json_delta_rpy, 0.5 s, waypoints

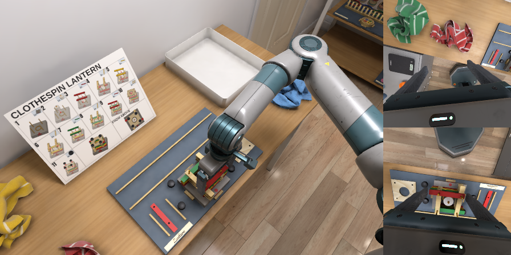R 481 -258 103, -1 0 -100, 39 92 0, 124. L 677 244 304, 0 0 -100, 0 -100 0, 128. Base. Camera 444 99 898, 18 -52 -83, -93 -37 3

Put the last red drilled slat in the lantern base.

{"right": {"position": {"x": 1.0, "y": 0.6, "z": 19.3}, "grip": 0.95}, "left": {"position": {"x": 0.0, "y": -0.1, "z": 0.0}, "rotation": {"roll": 0.3, "pitch": -0.1, "yaw": 0.0}}, "base": {"forward": -0.4, "left": -0.1, "turn_left": 0.0}}
